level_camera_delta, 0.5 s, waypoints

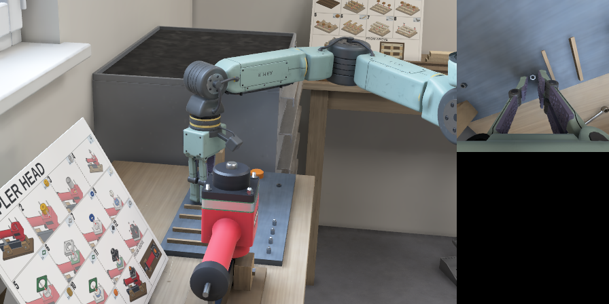R -35 605 1401, 0 100 0, -54 0 -84, 19. Base. Camera 628, 1 34 94, 100 -3 0

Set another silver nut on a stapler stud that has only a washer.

R500504500500501501481 B500500500
